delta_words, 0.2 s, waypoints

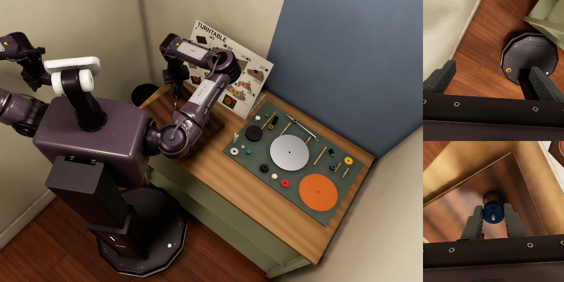R -92 1193 904, -1 100 0, 94 1 34, 30. L -612 1102 799, 0 100 0, 99 0 -15, 110. Base. Camera 1293, 5 88 47, 100 -6 0

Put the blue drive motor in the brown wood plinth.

R right 1 down 14 near 2 tipnear 3 tipright 1 close 9 L right 0 tipaway 0 B500500500
